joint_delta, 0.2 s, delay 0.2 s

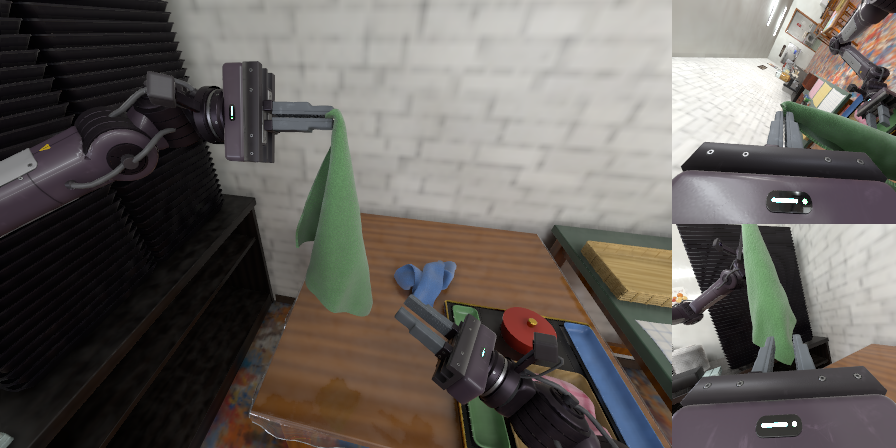R joints 79 70 -126 132 43 16 -110, 412 -39 934, 44 86 25, 90 -41 -16, 26. L joints 112 73 -93 109 4 52 -134, 463 102 1199, 2 -100 3, -42 -4 -91, 2. Torso joints 558. Base. Head 12 36. Camera 140 19 1285, 79 17 -59, 21 -98 0

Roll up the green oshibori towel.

R431527537538499480616500 L509506500515486472498501 B500500500
